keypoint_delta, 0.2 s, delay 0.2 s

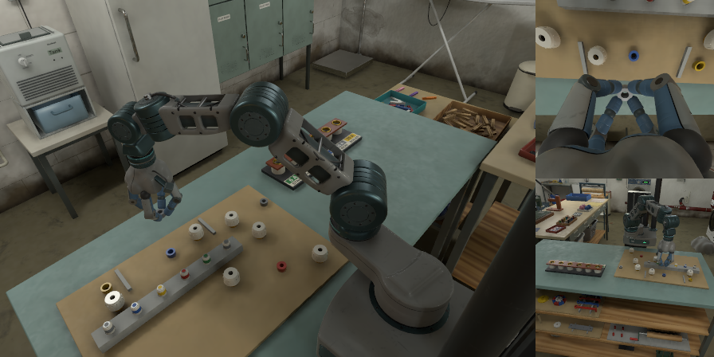R -308 633 653, -1 100 0, -100 -1 -1, 20, tips 0 -19 157, 20 0 156, 0 20 157, -20 0 156. Base. Camera 771, -3 64 77, 100 4 0

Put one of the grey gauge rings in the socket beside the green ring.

R589500589486499498516500499t500507497i492500496m500488495r508500496 B500500500
